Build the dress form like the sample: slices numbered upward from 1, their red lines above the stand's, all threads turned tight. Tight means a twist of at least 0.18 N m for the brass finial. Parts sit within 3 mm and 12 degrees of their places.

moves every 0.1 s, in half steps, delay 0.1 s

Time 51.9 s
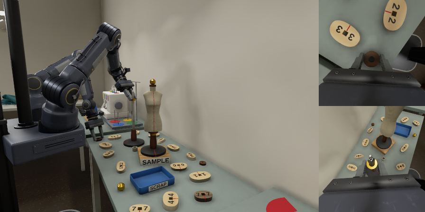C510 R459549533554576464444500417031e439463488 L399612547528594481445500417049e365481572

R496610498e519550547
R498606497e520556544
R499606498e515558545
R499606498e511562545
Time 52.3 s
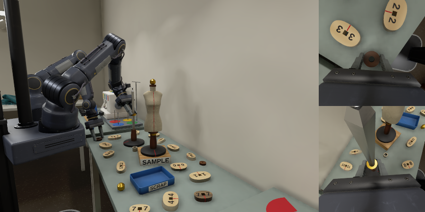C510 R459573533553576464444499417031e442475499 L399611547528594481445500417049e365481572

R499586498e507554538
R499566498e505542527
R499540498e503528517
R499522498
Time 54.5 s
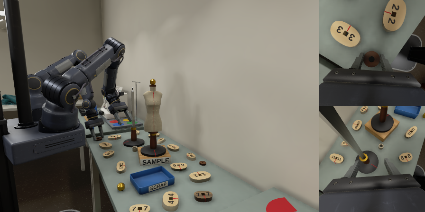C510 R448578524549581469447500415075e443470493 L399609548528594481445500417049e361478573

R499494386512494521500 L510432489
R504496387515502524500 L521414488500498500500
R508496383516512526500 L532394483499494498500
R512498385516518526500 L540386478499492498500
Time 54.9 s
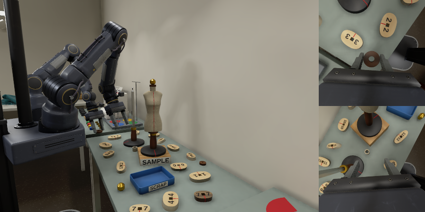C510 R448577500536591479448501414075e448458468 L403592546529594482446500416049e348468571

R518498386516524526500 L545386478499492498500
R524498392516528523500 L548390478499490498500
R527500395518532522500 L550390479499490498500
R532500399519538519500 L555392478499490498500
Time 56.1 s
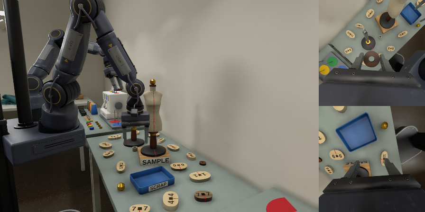C510 R478578438499600508400500494075e440453422 L443526533532594487463500407049e351455554

R592510451503568498500e541532482 L584474496
R594512462500566500500 L557494501
R597512471497566499500 L533502504501498497500
R602516483494566501500 L514504503
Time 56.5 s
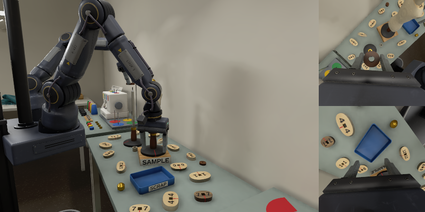C510 R498581428503599510409499542075e451460421 L459521533531594488464500407049e364460552

R603520492493564504500
R603526503491562505500
R599530513493558504500
R598540523494554506500e572586541
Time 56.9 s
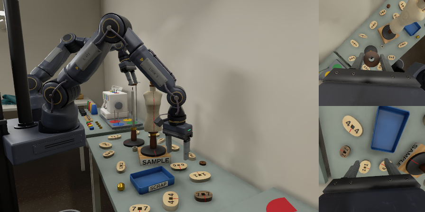C510 R521586427503600503439499579075e466474429 L460522533532594488465500406049e364460552

R588550529496546505500
R564558524497536502500
R537558519497524499500
R514546508499512498500
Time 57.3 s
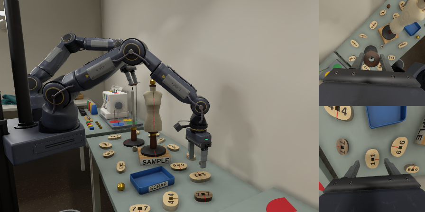C510 R537598432499600500467500594075e477491436 L460522533532594488465500406049e364460552

R502530503
R499514498
hold
R497498499 L497498499
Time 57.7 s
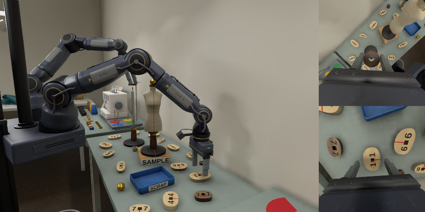C510 R539604433500600500470500595075e478495437 L460522533532594488465500406049e364460552

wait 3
L496498500
R497496502 L494496501
hold
hold
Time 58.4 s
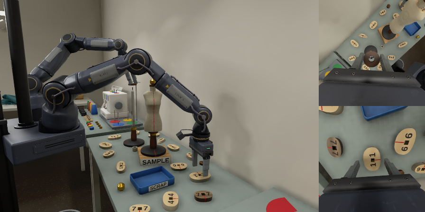C510 R539603433500600500469500595075e478494437 L460521533532594488465500406049e363460552

hold
R496514500 L497510499
R496530500 L497520499
R496536500500502500500 L497530499
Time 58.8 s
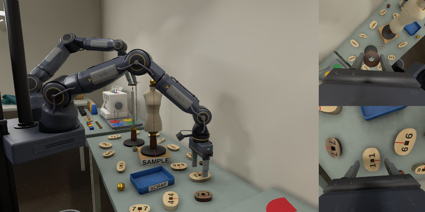C510 R538607433500600500469500595075e479497437 L460524533532594488465500406049e364460552

R499530498 L497534499
R497522499 L496538500
R497512499502500499481 L496538500
L496530500
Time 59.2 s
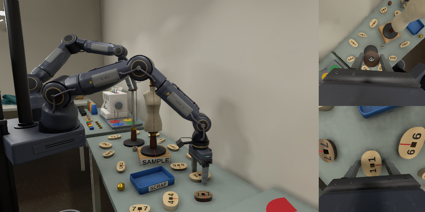C510 R538612433500600500470500595075e480501437 L460532533532594488465500406049e365462553

L497520499498500497500
L497508499491500477500
L498498501482500455500
L496492500477500444500
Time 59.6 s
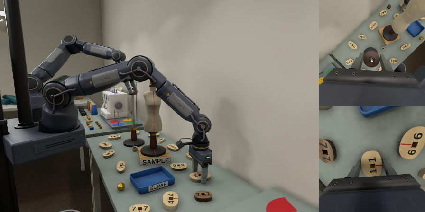C510 R538612433500600500470500595058e480501437 L460535533547586482465500406049e358461558

L496494500481500449500
L496504500491500477500
L496520500502500508500
L497544499
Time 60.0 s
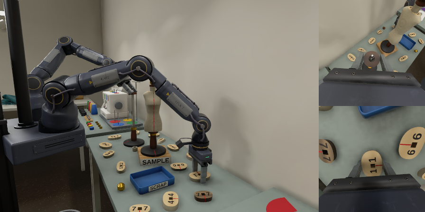C510 R538612433500600500470500595058e480501436 L460536533562575477465500406049e353462563

L497560499503500505500
L496582500
L497596499
L497604499
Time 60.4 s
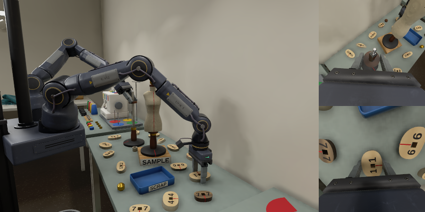C510 R538612433500600500470500595058e480501437 L460553533560577477465500406049e360467564

L497602499
L496600500500500500500
L496596500
L497582499
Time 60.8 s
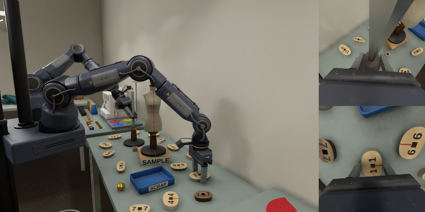C510 R538612433500600500470500595058e480501437 L460576533560577477465500406049e371476564

L497562499
L497536499
L498520501
L498506501
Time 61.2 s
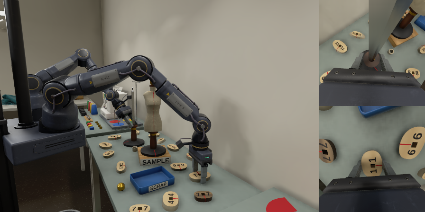C510 R538612433500600500470500595058e480501437 L460585533560576477465500406049e376481564

L496502500
hold
hold
R497480499 L497500499500500500517
R498458501 L497498499
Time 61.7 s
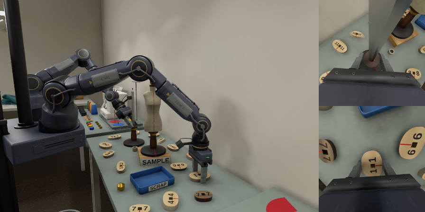C510 R538612433500600500470500595058e480500437 L460585533560576477465500406049e376481564

R498438508500494500500
R499428517500486500500
R500416535501474497500e480446505
R501406556501462497500e475442508 L496496500
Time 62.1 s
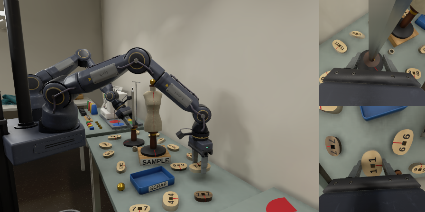C510 R539599436500600501463500593058e476489438 L460585533560576477465500406066e376481564

R498402569502454496500 L484488505
R493408574504450495500 L471478510
R491412578506446494500 L462468514
R488416580506444494500 L455466518501498502500
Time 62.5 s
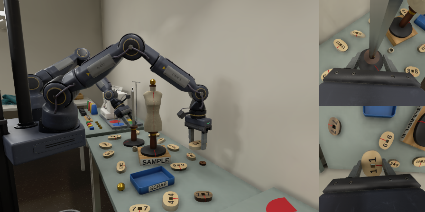C510 R538579451504600503433500574058e469477440 L456582534560576477465500406066e371478565

R481418581507442496500 L449476528501494506500
R479420581507442496500 L443490541502488511500
R473424579505442497500 L432500558505482516500
R467426581506442499500 L421504571506476522500
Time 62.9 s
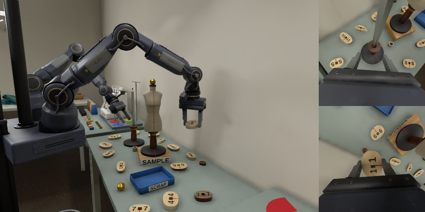C510 R534562468504599510408500539058e464468442 L445578542557580482471500404066e362470565

R460426585504442500500 L414506578507472526500
R456430583504446500500e485484509 L414508578504470530500
R450432587503446501500e486486511 L414508578504466533500
R443434584500450500500 L414506578502464534500e476484496
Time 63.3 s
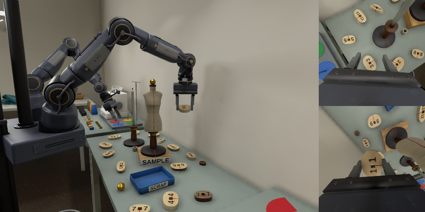C510 R526546486500599514400500497058e459464444 L427580558542591496492499400066e356463561

R438440580498456501500 L416506574499466533500
R429442580497460499500 L413508576498464532500
R423448577496468498500 L414506573497464530500
R418452573495476499500 L416504570494468529500
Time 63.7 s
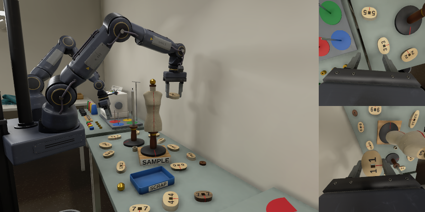C510 R512534504496599511406500465058e454459449 L408582574519598503519500402066e350461563

R413456572495488499500 L423504566494472525500
R408462568493498497500 L434502557494478518500
R400468563493504497500 L452500541496486512500
R397474558493508497500 L471500522498492508500
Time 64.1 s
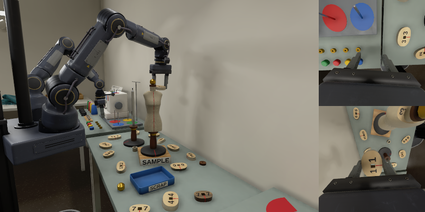C510 R493525519498600506409500458058e447454454 L393583588502600500538499407066e346463567

R393482551493508497500e476486519 L486500508
R391488545495506499500
R401494534495504499500
R415498526
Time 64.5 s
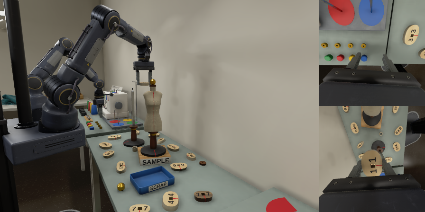C510 R470522530500600501407500463058e442451457 L391583590500600500540500408066e346463567

R439500516
R464500506
R484500500
hold
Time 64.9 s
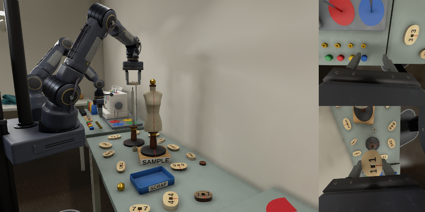C510 R459522533500600500407500463058e439450458 L391583590500600500540500408066e346463567

hold
hold
hold
R501500497 L501498497
hold
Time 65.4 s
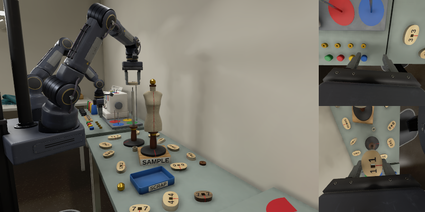C510 R459522533500600500407500463058e439450458 L391583590500600500540500408066e346463567

hold
hold
R498510497
R498522497
R498532497
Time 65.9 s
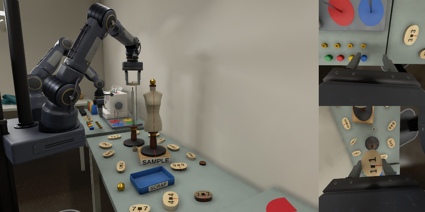C510 R459524533500600500407500463058e440450458 L391583589500600500540500408066e346463567

R499536498500502500500
R499536498
R499536498
R499534498 L499500498
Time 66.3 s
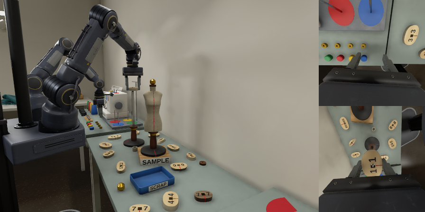C510 R459532533500600500407500464058e441451460 L391583589500600500540500408066e346463567

R499528498496500498500
R500516496475500489500
R500502493452500482500
R500496493437500477500
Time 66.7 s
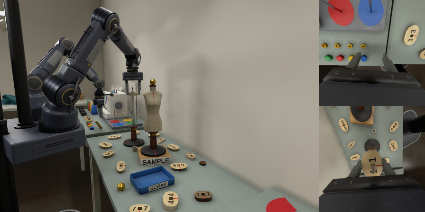C510 R459537532505599488407500464058e441454470 L391583589500600500540500408066e346463567

R502494492430500473500e483550623
R500492493431498471500e468556620
R500494493441500475500e449550608
R498506497472500489500e457522561
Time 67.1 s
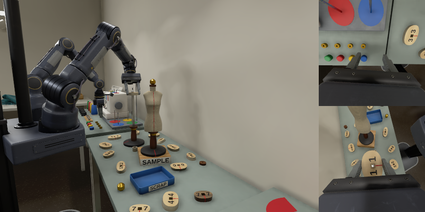C510 R460536531523578442407500464058e434464494 L391583589500600500540500408066e346463567

R497522499503500501500
R499546498512500504500
R499572498
R499600498
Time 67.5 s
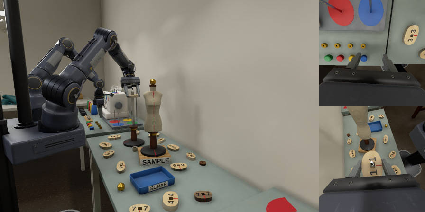C510 R460543531524576440407500464058e433466497 L391583589500600500540500408066e346463567

R499618498 L500498500
R499624498
R499618498e517562539
R498600497e517558532
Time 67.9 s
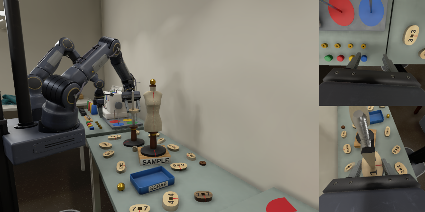C510 R460568531523576440407500464058e435477506 L391583590500600500540500408066e346463567

R498578497
R499546498
R499522498
R499508498
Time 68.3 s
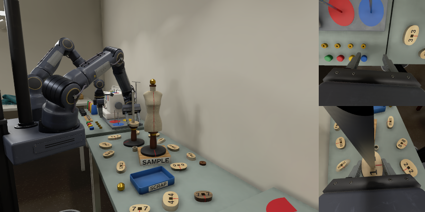C510 R460583531523576440407500464058e437484510 L391583590500600500540500408066e346463567

hold
hold
R499500498500500500517
R499498498
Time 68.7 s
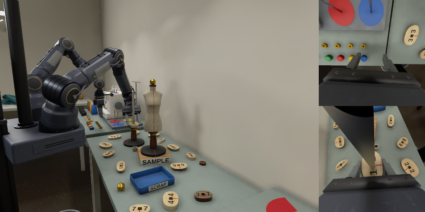C510 R460583531524577440407500464058e437485510 L391583590500600500540500408066e346463567

hold
hold
hold
R498496501
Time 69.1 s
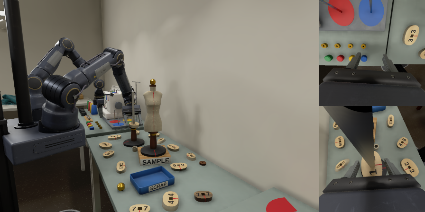C510 R460584531524576440407500464075e436485510 L391583590500600500540500408066e346463567

R494486513
R488476526
R485470533
R484468535501494502500
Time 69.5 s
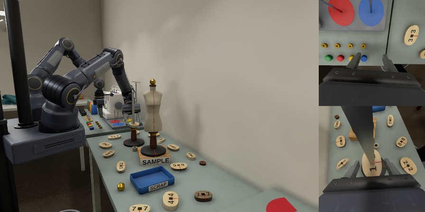C510 R458580535524577440407500464075e434485511 L391583590500600500540500408066e346463567

R482476528505476504500
R477484516510456505500
R473494505514440508500e489446470
R468498501514430512500
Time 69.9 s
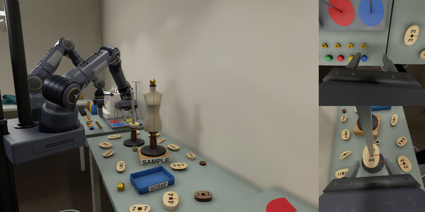C510 R454576540534580450417500444075e431477508 L391583590500600500540500408066e346463567

R466504497515424517500
R465506496514424519500
R465508493510424520500
R466510490506424522500
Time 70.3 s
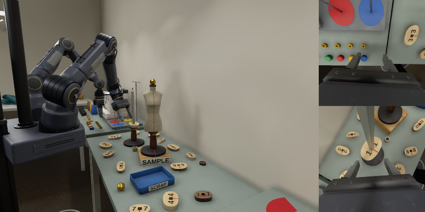C510 R446577540542589482461500408075e431466498 L391583590500600500540500408066e346463567

R465512488504424521500e533480454
R467514487501422521500
R467514487498422520500
R467514485495422519500
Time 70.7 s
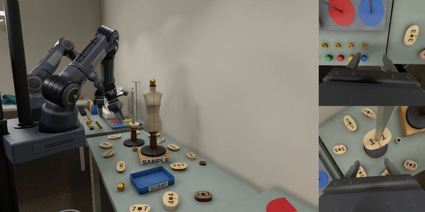C510 R439580538532595505519499402075e438462489 L391583590500600500540500408066e346463567

R468514482493424519500
R470514481490426515500
R471514480489426513500
R471516480488426512500e548528483
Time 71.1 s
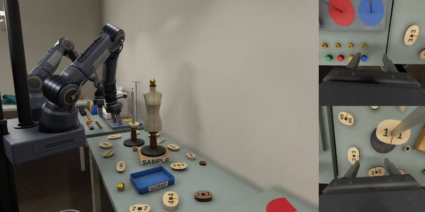C510 R432583534514598513569499427075e446464483 L391583590500600500540500408066e346463567

R473516479489426509500e546532486
R474516476487424506500e536532494
R473518474486422504500e530532503
R473520474488422503500e526532508
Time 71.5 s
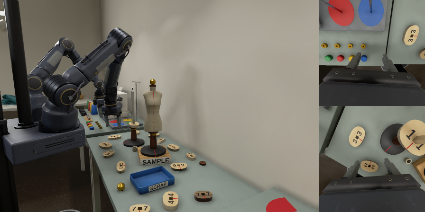C510 R427587530502600508597500476075e454471482 L391583590500600500540500408066e346463567

R473522472488420500500e520532514
R473526472490416499500
R472532470495416499500
R473536472499420498500
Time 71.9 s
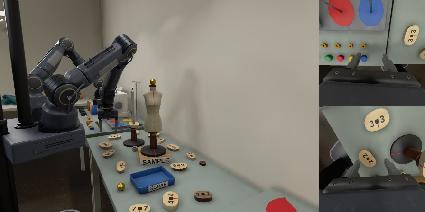C510 R421592524500600500593500536075e457477485 L391583590500600500540500408066e346463567

R478536476500436500500
R485536483500456500500
R492532491500478500500
R498526497
